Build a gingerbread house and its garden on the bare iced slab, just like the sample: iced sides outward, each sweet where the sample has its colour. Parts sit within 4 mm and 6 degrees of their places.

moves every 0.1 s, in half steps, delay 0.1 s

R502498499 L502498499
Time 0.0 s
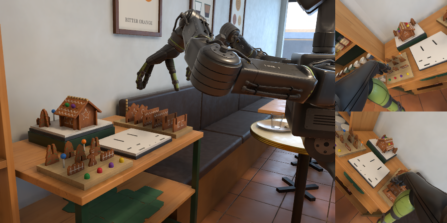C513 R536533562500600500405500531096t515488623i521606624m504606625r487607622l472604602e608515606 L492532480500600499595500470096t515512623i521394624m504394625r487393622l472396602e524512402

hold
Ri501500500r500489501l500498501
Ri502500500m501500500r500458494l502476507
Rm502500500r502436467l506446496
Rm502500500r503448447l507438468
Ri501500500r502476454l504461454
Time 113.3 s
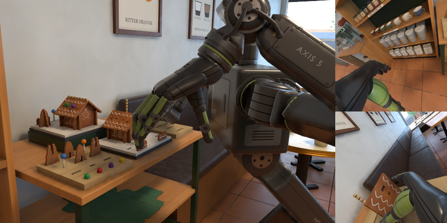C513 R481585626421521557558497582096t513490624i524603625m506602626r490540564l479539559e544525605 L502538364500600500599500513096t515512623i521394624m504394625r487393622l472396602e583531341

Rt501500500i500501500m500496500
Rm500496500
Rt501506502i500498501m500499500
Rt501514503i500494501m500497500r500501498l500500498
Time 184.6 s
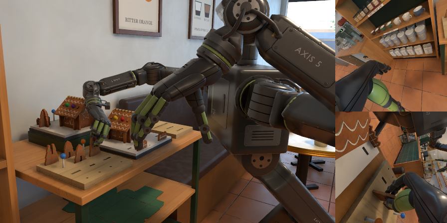C513 R431591511470586458583502444004t515535625i524554626m506554626r490540566l478540560e485531575 L501538364500600500599500513096t515512623i521394624m504394625r487393622l472396602e583531341

Rt501509497i499496498m500499498r500501498l500500498
Rt501511496i499495498m500499498r500500497l501500497
Rm500497498
Rr500500497l501501497
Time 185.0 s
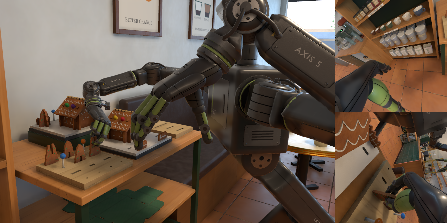C513 R431591511471586458583502444003t515537624i524554626m506554625r490540563l479540557e485531575 L501538364500600500599500513096t515512623i521394624m504394625r487393622l472396602e583531341

R502496499t500508498r500500497
R502484499l500500498
R504470503r500500497l500500498
R514454506
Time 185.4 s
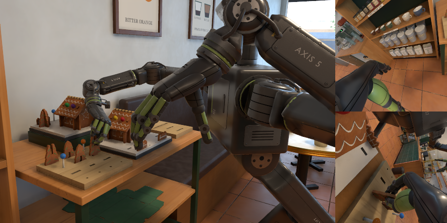C513 R431588510470586458583502444003t515536624i524554626m506554625r490540560l479540555e486530576 L501538364501600500599500513096t515512623i521394624m504394625r487393622l472396602e583531341

R535442512
R564440526r500501498l500501498
R592448542e574480569
R604460554e589490572
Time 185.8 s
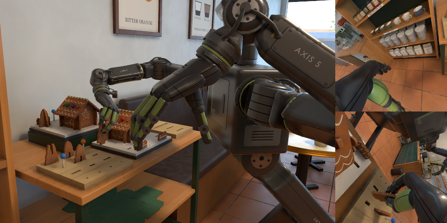C513 R444576515470586458583502444003t515536624i524554626m506555625r490541558l478541552e496525587 L501538364501600500599499513096t515512623i521394624m504394625r487393622l472396602e583531341

R607474563499498498500t501508498r499501498l500501498e598502568
R602486572
R598490577
R593496581r500502499
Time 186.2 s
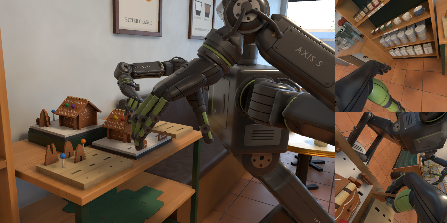C513 R466572530470586458583501445003t515536624i524554626m506555625r490542556l478542551e520528601 L502538364500600500599500513096t515512623i521394624m504394625r487393622l472396602e583531341

R587504587
R580510595501498497500
R571514599
R556522602501498497500e586532502
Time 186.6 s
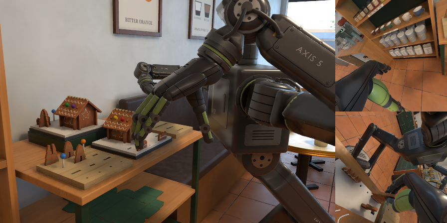C513 R485573550471586458584501445003t515536624i524554626m506555625r490543555l478542550e544535606 L502538364500600500599500513096t515512623i521394624m504394625r487393622l472396602e583531341

R539530603
R516536588
R499538570
R492538542
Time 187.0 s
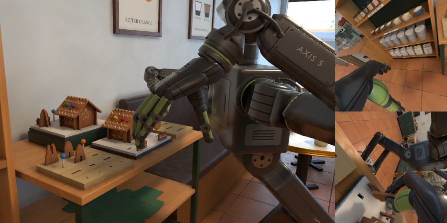C513 R490581570472586457584501445003t515537624i524554626m506555625r490543555l478542550e553538606 L502538364500600500599500513096t515512623i521394624m504394625r487393622l472396602e583531341

R493534517t502508497
R495520504
hold
hold
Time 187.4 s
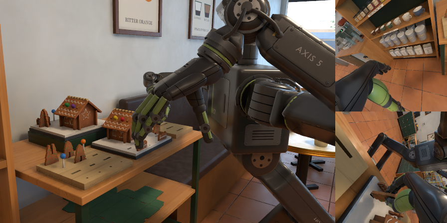C513 R489586572472586458584501446003t515537624i524554626m506555625r490543555l478542550e552537606 L502538364500600500599500513096t515512623i521394624m504394625r487393622l472396602e583531341

hold
hold
R496500497
hold
R496500497
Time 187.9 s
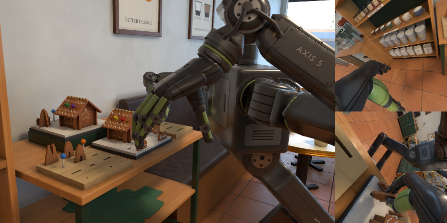C513 R489586572472586458584501446003t515537624i524554626m506555625r490543555l478542550e551537606 L502538364500600500599500513096t515512623i521394624m504394625r487393622l472396602e583531341

hold
hold
R500498500t502508498i498494498m500497499
R502500499
R501504497501502497500
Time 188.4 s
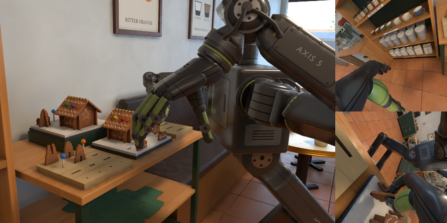C513 R489586572472586458584501446003t515536624i524554626m507555625r490543555l478542550e551537606 L502538364500600500599500513096t515512623i521394624m504394625r487393622l472396602e583531341

R503508496502504495500
R501510497
R499510498502502499500
R497510499
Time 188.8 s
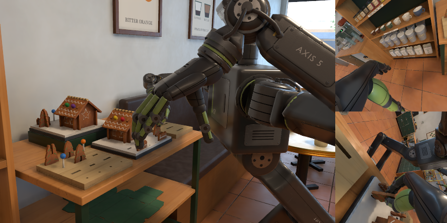C513 R489588571473588460583499444003t515536624i524554626m507555625r490543555l478542550e551537606 L502538364500600500599500513096t515512623i521394624m504394625r487393622l472396602e583531341

R499510498
R499510498
R497508499
R498504501
